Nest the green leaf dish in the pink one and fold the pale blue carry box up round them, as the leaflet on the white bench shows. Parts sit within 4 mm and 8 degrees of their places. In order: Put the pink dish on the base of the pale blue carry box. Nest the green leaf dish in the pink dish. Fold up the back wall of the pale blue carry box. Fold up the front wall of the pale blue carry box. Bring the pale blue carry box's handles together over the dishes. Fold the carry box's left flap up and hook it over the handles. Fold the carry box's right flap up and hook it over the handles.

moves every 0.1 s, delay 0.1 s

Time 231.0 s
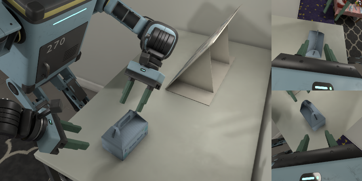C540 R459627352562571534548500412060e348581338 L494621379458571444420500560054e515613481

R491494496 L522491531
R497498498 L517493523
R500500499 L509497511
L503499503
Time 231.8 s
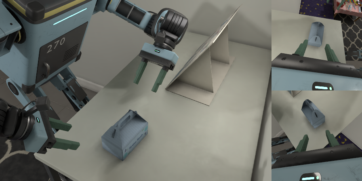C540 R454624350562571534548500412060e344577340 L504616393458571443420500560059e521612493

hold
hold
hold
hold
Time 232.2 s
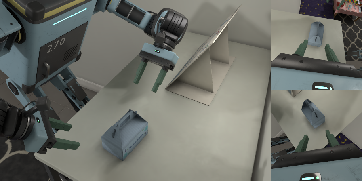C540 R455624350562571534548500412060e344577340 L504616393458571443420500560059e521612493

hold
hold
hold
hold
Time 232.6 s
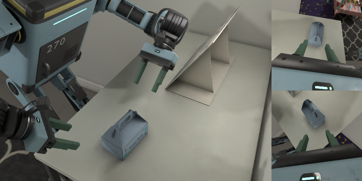C540 R455624350562571534548500412060e344577340 L504616393458571443420500560059e521612493

done
